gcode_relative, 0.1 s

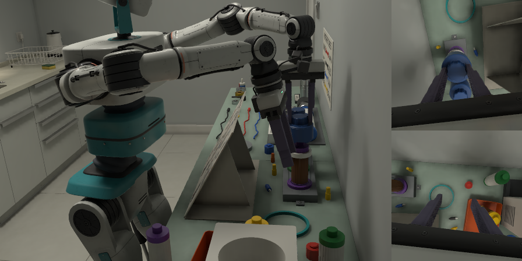R 590 -204 1036, 26 1 -97, 7 -100 0, 72. L 581 62 1042, 0 0 -100, -98 -18 0, 47. Base. Camera 734 -1151 1444, -35 88 -33, 94 34 -7

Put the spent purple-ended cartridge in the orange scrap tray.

T1 G91 G1 X-1.1 Y20.7 Z-1.7 A0.0 B0.0 C2.2 S71.5
T2 G91 G1 X-8.4 Y17.8 Z7.6 A0.1 B0.0 C0.5 S34.1
